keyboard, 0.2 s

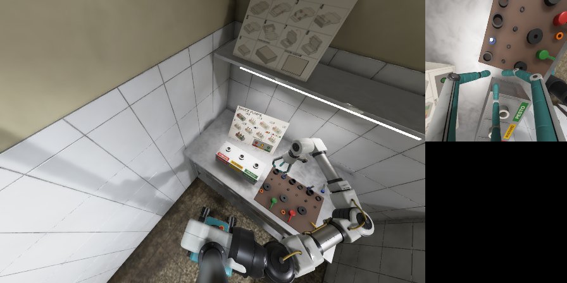R 455 934 375, -3 100 0, -76 -3 -65, 32, tips 0 -22 200, 19 11 200, -20 11 200. Base. Camera 1097, 0 85 53, 100 1 0

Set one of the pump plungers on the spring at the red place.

> d39 f13 s7 x1
